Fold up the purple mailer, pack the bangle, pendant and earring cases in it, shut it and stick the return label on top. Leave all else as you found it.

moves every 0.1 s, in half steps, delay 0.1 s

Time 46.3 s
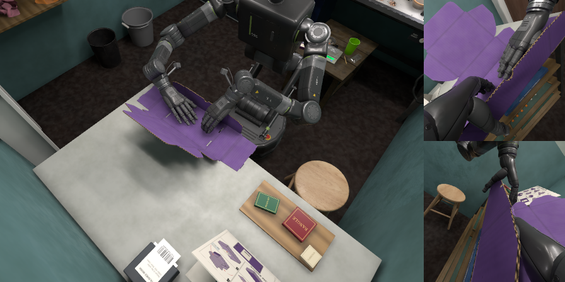C560 R471745427516597482565476428026t556604574i528641600m505647608r483641603l461621588e454721524 L507734408496600497584505554091t516505624i521399625m504399625r487398622l472399604e599722410

R463412535505500503500i499502497m500491506r499504496 Lt499499500m500497502
R445416553502502501500m498508494e470452534
R434424561502504501500m498513489l500499500 L502528501m500496502
R428426565502512496500i500501499r500503496
R430428557502518492500m499509491r500503496l499502497 Lm500495501
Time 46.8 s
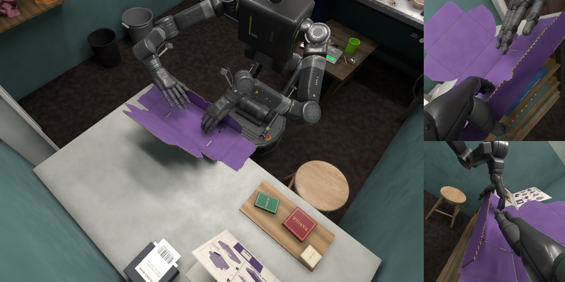C560 R459725438514598484564479426026t556604574i527643597m505646609r483643600l461619590e448711532 L507734408496600497584505554090t515504624i521399625m504400625r487398622l472399604e599722410

R437436542502526487500l499504495
R447450525504532484500m500504496
R458460513503538481500
R462462506503538481500 Lm501495501
R464464505502538483500
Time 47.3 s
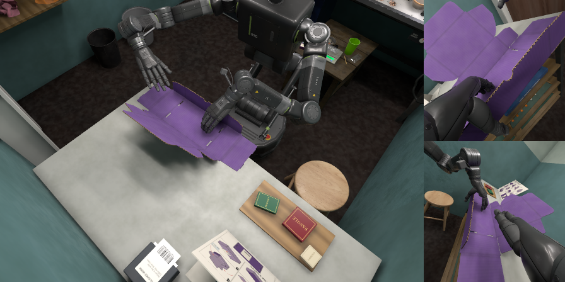C560 R446711446521596481540473412030t555604574i527644597m504653602r483643600l461620589e445706540 L507734408496600497584505554090t515504624i521399625m504399625r487398622l472399604e599722410

R467468504502534483500 Lm501494501
R478480505501524489500
hold
hold
R500502496
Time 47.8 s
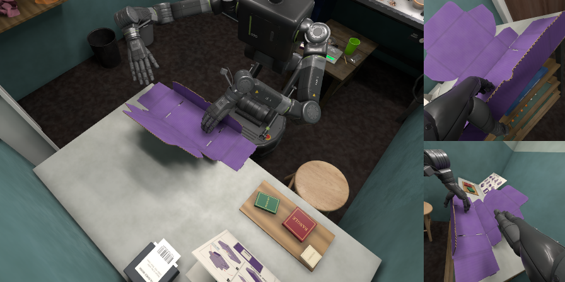C560 R441705447526594477519471406030t555604574i527644597m504653602r483643600l461620588e445705543 L507734408496600497584505554090t515504624i521399625m504399625r487398622l472399604e599722410

hold
Rt504498501i500499501l500500499 Lm500493501
R499500497t524479509i498496504m500497502r500502498
Rt529447525i496492507m500492504r501500499l502501499
Rt508415538i495490508m500483506r503492504l505504496
Rt465399531i496491506m500483503r504488505l507505495
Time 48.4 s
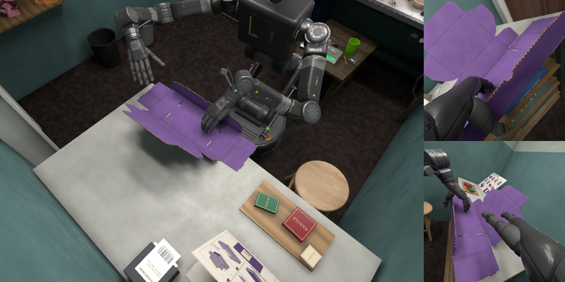C560 R441706447526594477519471406070t583554600i523636604m504643607r484641601l463620590e445705543 L507734408496600497584505554091t515504624i521399625m504399625r487398622l472399604e599722410

Rt435411509i498494503m500490500r503492503l506505494
Rt444446493m500494499r502497500 Lm501492500
Rt469474488r501498500
hold
Rt499496496
